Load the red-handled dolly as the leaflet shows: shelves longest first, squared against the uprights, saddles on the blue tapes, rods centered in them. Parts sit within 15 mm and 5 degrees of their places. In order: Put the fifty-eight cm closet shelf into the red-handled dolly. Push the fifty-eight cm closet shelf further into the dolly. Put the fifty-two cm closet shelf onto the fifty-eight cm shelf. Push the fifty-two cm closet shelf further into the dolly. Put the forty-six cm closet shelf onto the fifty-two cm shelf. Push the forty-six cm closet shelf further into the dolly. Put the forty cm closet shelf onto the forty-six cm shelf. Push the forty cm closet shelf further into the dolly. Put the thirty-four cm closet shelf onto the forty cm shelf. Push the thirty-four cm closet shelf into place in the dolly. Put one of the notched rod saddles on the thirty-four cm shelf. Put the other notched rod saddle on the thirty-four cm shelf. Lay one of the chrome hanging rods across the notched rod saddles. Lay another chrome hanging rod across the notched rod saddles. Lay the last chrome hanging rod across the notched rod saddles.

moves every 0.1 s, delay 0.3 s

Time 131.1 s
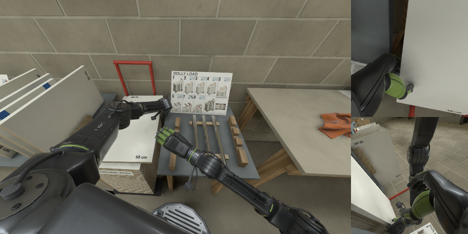C546 R485611328452550572431428504056t515511625i521582625m504582625r487582622l473585609e588612251 L464649417439532572456410504013t508467623i521441626m503437627r489431623l472445609e443576332 E521546

L501498499t500502500i500499500m500499500r500499500l500498500
L501497499500501496500t500504500i500497500m500497499r500497500l500496500
L502496498500501496500t501508501i500493500m500495499r500496499l500492500
L503495498500501496500t505515501i500486499m500491498r500495498l500481500
L506495494499500494500t506511501i500487498m501491497r499494498e493494501
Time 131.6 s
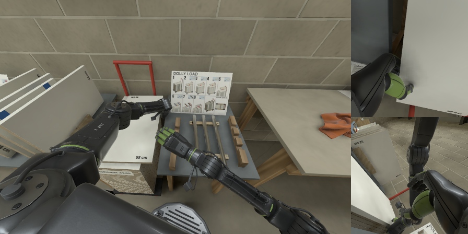C546 R485611328452550572431428504056t515511625i521582625m504582625r487582622l473585609e588612251 L464650417439533572456410504017t507468622i521438626m503433627r489428624l472444609e443576332 E521546

L509497489498499491500t505506501i500490498r499495498l501488500
L510498487498497487500t503501501i500499500m501496498r499497498
L514497486497496483500i500503501m500498499r499500499
L517495486496496481500i500504501r500505500
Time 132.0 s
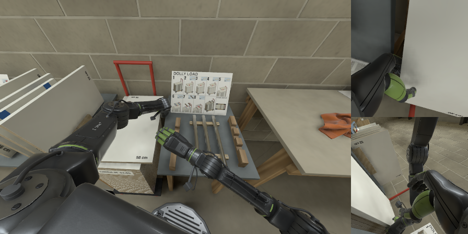C546 R485611328452550572431428504056t515511625i521582625m504582625r487582622l473585609e588612252 L465648416441537572450414504042t512480624i521423625m504424625r488419622l472426610e439574333 E521546

L519493487496497482500t501500500m499500498r500507501
L508490487497497486500m499503500
L504490483497498489500
L501491473498499494500m500503501
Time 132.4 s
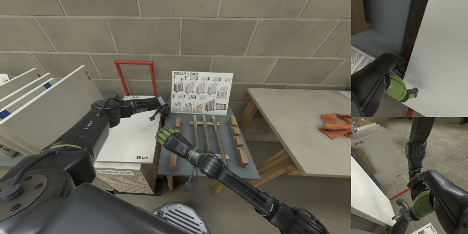C546 R485611328452550572431428504056t515511625i521582625m504582625r487582622l473585609e589612251 L470648412447552567433426504043t514481624i521425625m505422625r487419621l473424610e434573332 E521546

L500493461
L499496453
L498498449
L497499448e475497488
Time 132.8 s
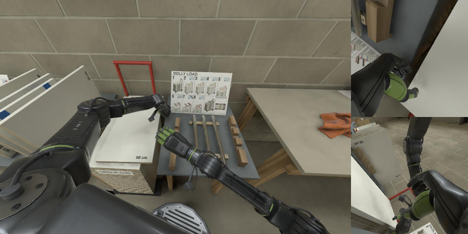C546 R485611328452550572431428504056t515511625i521582625m504582625r487582622l473585609e588612252 L472644402455562564421439504041t515481624i521425625m504425625r488425622l473424610e420571329 E521546

L495500451e479497489
L491500465e483496491
L487500481e486497492
L483499494
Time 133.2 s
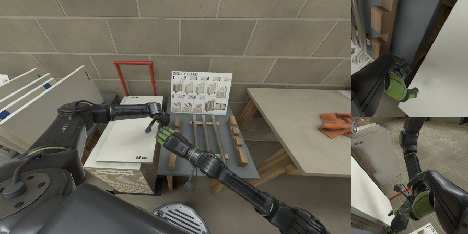C546 R485611328452550572431428504056t515511625i521582625m504582625r487582622l473585609e588612252 L471643381455562564421439504040t515481624i521425625m504426625r488425622l473424610e409570324 E521546

R500498499 L480499502
R499494501500498499500 L476501505i501505500
R498488503501496497500 L475501507i501507500
R498482506501494496500 L479501509i501507500
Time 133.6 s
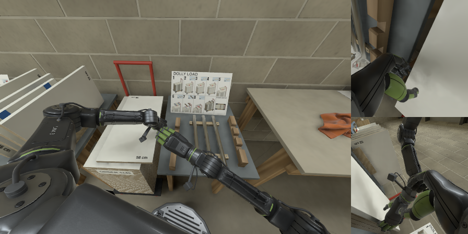C546 R485611328452550572431428504056t515511625i521582625m504582625r487582622l473585609e588612252 L466643374456562564421439504042t515481624i520421626m504426625r488425622l473424610e404569321 E521546

R498478507501493494500 L482500510i500507499
R501477507501493493500 L484500510i500507499
R504477505501494492500 L484499510
R507478503500495490500 L488498506
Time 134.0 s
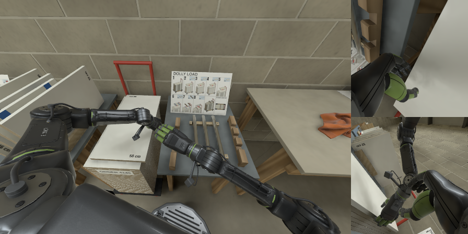C546 R484606330450551570428430499056t515511625i521582625m504582625r487582622l473585609e591606260 L458643377455563564421439505041t515481624i521423626m504426625r488425622l473424610e400567318 E521546

R508479502499497489500 L494494503i500508499
R508480500499498489500e510456515 L503485501501500500500
R508481498499499490500e507460511 L510473501501500498500
R507481498500501490500e504461510 L515461505501500494500i499504500
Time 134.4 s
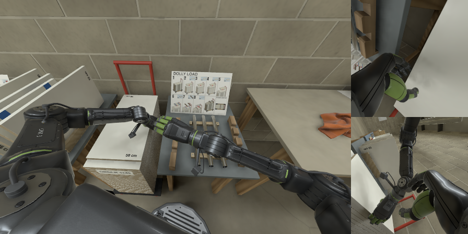C546 R486596333451558565419442492056t515511625i521582625m504582625r487582622l473585609e599580274 L453643379455563563421439505041t515481624i522423625m504426625r488425622l473424610e397566317 E521546

R504481499500501489500e500461511 L517453510501501490500i499497501
R498480502499501489500e493460514 L517450513501501488500i500495501
R492479505499502489500 L518448514501501487500
R487477507500502489500 L517447515502501487500
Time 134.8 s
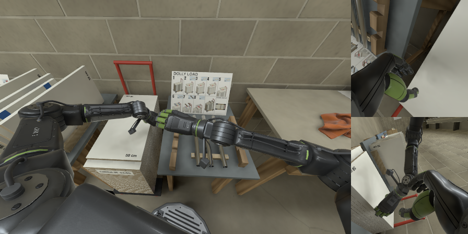C546 R490589333461566565411455492056t515511625i521582625m504582625r487583622l473585609e601563279 L458630381459565564417444504037t515481624i521431625m504426625r488425622l473424610e396562316 E521546

R485477507500502489500 L517448514502501487500i500499500
R485478507500502490500 L517448514501501487500
R486480507501502490500 L518448514501501487500e504487505
R488481507501503490500 L518448514502501486500
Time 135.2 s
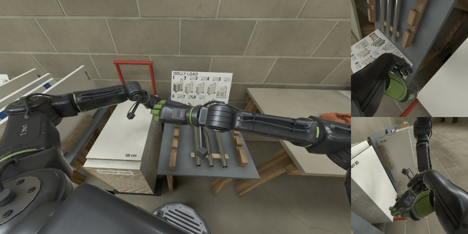C546 R486580336475572565404471495056t515511625i521582625m504582625r487583622l473585609e593545286 L466608388474570566408461505040t515481624i521426626m504426625r488425622l473424610e396556316 E521546

R489482507502504490500 L518448514502501487500
R491482507503504490500 L517448514502501487500
R493483507503504491500e477473501 L517450513501501487500
R495486506502504493500 L514458511501501489500
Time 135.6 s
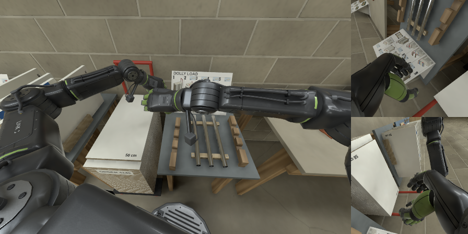C546 R481572340489574566401486499056t515511625i521582625m504582625r487583622l473585609e582531289 L474586394490573568402481506040t515481624i521426625m504426625r488425622l473424610e398551319 E521546

R497490504502503495500 L511469508501500492500
R499495501 L506483503501500496500
hold
hold
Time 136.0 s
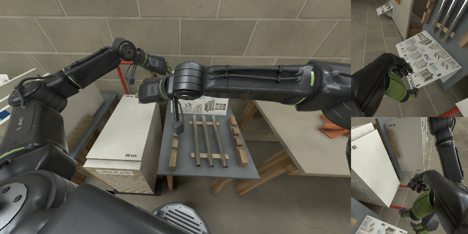C546 R478566343502573569400499504056t515511625i521582625m504582625r487583622l473585609e574523289 L481567400503573569400498507040t515481624i521426625m504426625r488425622l473424610e403549322 E521546

hold
hold
hold
L501501500
hold
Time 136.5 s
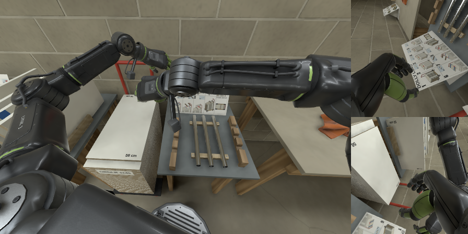C546 R478566344503572569400500505056t515511625i521582625m504582625r487583622l473585609e573522289 L482565401505572569400500507040t515481624i521426625m504426625r488425622l473424610e403549322 E521546

hold
hold
B500501500
B499504500
B497510500
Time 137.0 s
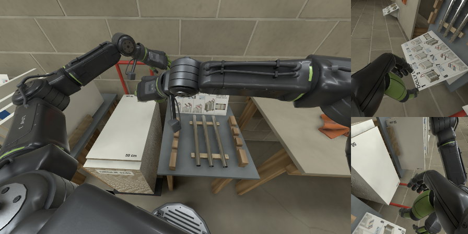C546 R478566344503572569400500505056t515511625i521582625m504582625r487583622l473585609e573522289 L482565401505572569400500507040t515481624i521426625m504426625r488425622l473424610e403549323 E521546

B495516500
L497499499 B494521500
B492527500
B490532500
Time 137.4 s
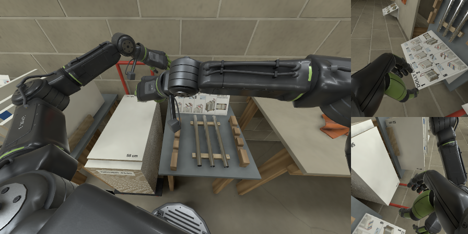C546 R478565344503572569400499505056t515511625i521582625m504582625r487583622l473585609e573522289 L481565401505572569400500507040t515481624i521426625m504426625r488425622l473424610e403549322 E521546

B489537500
B488541500
B487545500
B485549500
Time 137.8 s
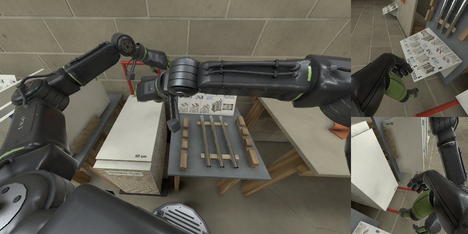C546 R478566344503572569400500505056t515511625i521582625m504582625r487583622l473585609e573522290 L481565401505572569400500507040t515481624i521426625m504426625r488425622l473424610e402549322 E521546

B484552500
B484555500
B483557501
B483559501
